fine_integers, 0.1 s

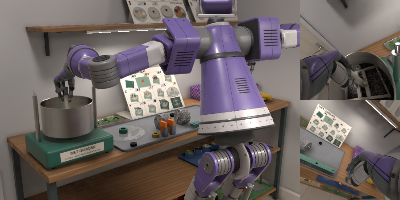R 378 -423 292, 0 0 -100, 99 15 0, 16, tips 15 31 124, 23 62 126, 7 62 125, -10 40 66. L 335 559 250, 0 0 -100, -85 -53 0, 18, tips 14 -28 124, 24 -61 126, 6 -61 125, -10 -44 56. Base. Camera -1098 742 610, 90 -36 -26, -37 -93 0
37783,-42340,29232,20528,23767,-44,1619,1505,3102,12425,2327,6205,12552,681,6237,12498,-993,4027,6608,33453,55882,25006,-27472,15179,22,1817,1448,-2811,12425,2413,-6130,12567,598,-6126,12532,-1011,-4356,5578,0,0,0

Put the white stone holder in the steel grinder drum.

37791,-42346,29247,20499,23786,-49,1621,1510,3059,12446,2328,6200,12553,687,6190,12491,-991,4027,6555,33453,55882,25706,-27472,15178,21,2001,1448,-2711,12425,2413,-6330,12567,598,-6326,12532,-1010,-4364,5580,-10,19,2
